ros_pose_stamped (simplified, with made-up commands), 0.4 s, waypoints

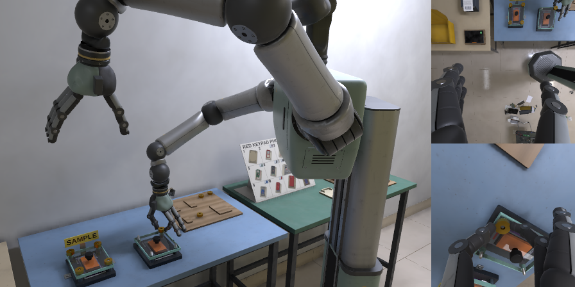R 525 -289 844, 0 -1 -100, -93 38 0, 22, tips 0 -21 144, 23 87 141, 0 18 146, -23 88 140. L 591 258 1387, 20 -17 -97, -87 -49 -9, 126, tips 0 76 145, 23 -74 147, 0 -74 147, -23 -74 147. Base. Camera 337 1012 1588, -2 -96 -29, -100 1 1
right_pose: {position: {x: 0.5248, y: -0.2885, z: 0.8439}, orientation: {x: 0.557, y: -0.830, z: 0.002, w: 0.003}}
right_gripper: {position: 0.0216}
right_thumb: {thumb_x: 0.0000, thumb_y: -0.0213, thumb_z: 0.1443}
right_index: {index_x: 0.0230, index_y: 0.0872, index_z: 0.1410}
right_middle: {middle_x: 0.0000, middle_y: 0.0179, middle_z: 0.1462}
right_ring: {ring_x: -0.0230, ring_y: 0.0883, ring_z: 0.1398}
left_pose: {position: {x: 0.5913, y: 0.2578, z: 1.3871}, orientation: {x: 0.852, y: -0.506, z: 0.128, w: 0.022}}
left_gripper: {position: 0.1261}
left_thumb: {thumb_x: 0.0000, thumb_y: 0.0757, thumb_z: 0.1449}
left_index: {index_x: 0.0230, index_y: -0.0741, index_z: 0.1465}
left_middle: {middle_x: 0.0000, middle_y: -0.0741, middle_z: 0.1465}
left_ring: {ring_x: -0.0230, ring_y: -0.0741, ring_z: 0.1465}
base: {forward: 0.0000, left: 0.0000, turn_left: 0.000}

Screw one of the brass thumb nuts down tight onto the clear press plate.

right_pose: {position: {x: 0.5257, y: -0.2886, z: 0.8441}, orientation: {x: 0.418, y: -0.909, z: 0.003, w: 0.005}}
right_gripper: {position: 0.0236}
right_thumb: {thumb_x: 0.0000, thumb_y: -0.0224, thumb_z: 0.1443}
right_index: {index_x: 0.0230, index_y: 0.0897, index_z: 0.1394}
right_middle: {middle_x: 0.0000, middle_y: 0.0189, middle_z: 0.1462}
right_ring: {ring_x: -0.0230, ring_y: 0.0887, ring_z: 0.1394}
left_pose: {position: {x: 0.5911, y: 0.2575, z: 1.3871}, orientation: {x: 0.852, y: -0.506, z: 0.128, w: 0.022}}
base: {forward: -0.0003, left: -0.0001, turn_left: 0.000}
